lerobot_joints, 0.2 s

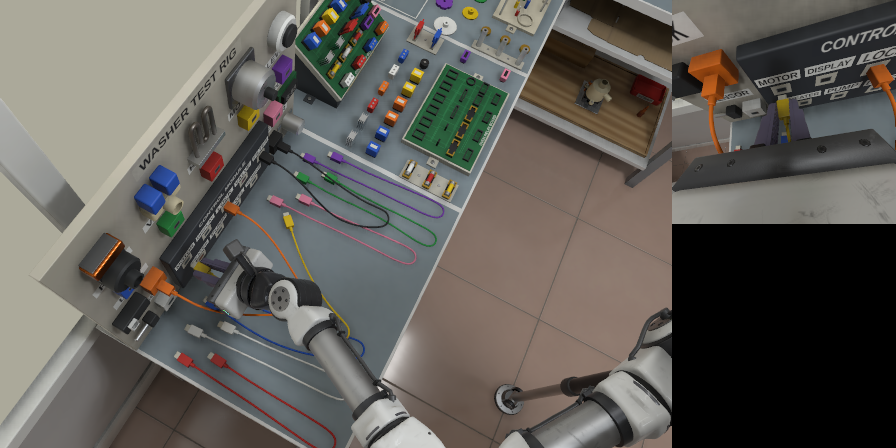R joints -78 87 108 91 -37 -31 117, 863 348 138, 79 22 -58, 27 -96 0, 16. Torso joints 686. Camera 544 465 1095, 21 -34 -92, -72 -69 9
{"j1.pos": -78.2, "j2.pos": 87.0, "j3.pos": 107.5, "j4.pos": 90.7, "j5.pos": -37.0, "j6.pos": -31.4, "j7.pos": 117.3, "grip.pos": 14, "t1.pos": 686.1}

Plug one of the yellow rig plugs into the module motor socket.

{"j1.pos": -77.7, "j2.pos": 87.1, "j3.pos": 107.6, "j4.pos": 89.7, "j5.pos": -37.8, "j6.pos": -30.7, "j7.pos": 117.5, "grip.pos": 0, "t1.pos": 686.0}
